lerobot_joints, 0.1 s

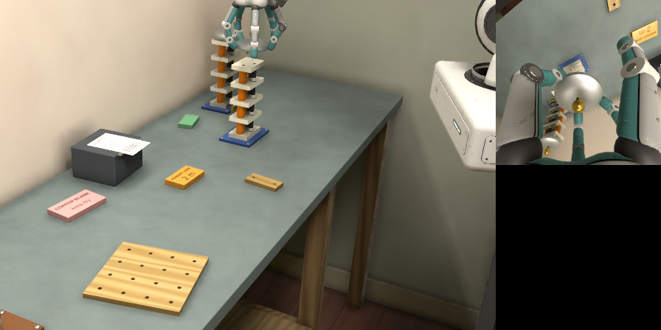R joints 43 42 78 0 60 -31, 522 -434 260, 0 1 -100, 97 -22 0, 74, tips 0 -44 146, 90 -29 145, 27 37 146, -27 37 146, -89 -29 145. Torso joints 778. Camera 437 1116 673, 5 -90 -43, -100 -8 5
{"j1.pos": 43.3, "j2.pos": 42.0, "j3.pos": 78.2, "j4.pos": 0.2, "j5.pos": 60.2, "j6.pos": -30.5, "grip.pos": 47, "thumb_x.pos": 0.0, "thumb_y.pos": -43.6, "thumb_z.pos": 145.5, "index_x.pos": 89.8, "index_y.pos": -29.2, "index_z.pos": 144.6, "middle_x.pos": 26.7, "middle_y.pos": 37.1, "middle_z.pos": 146.1, "ring_x.pos": -27.0, "ring_y.pos": 37.0, "ring_z.pos": 145.9, "little_x.pos": -88.8, "little_y.pos": -28.7, "little_z.pos": 145.1, "t1.pos": 778.4}

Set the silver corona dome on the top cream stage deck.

{"j1.pos": 44.8, "j2.pos": 46.7, "j3.pos": 70.5, "j4.pos": 0.1, "j5.pos": 62.7, "j6.pos": -33.1, "grip.pos": 38, "thumb_x.pos": 0.0, "thumb_y.pos": -16.7, "thumb_z.pos": 135.5, "index_x.pos": 89.0, "index_y.pos": -29.0, "index_z.pos": 144.9, "middle_x.pos": 10.0, "middle_y.pos": 15.9, "middle_z.pos": 137.2, "ring_x.pos": -10.8, "ring_y.pos": 16.9, "ring_z.pos": 137.9, "little_x.pos": -89.0, "little_y.pos": -28.6, "little_z.pos": 145.0, "t1.pos": 778.4}
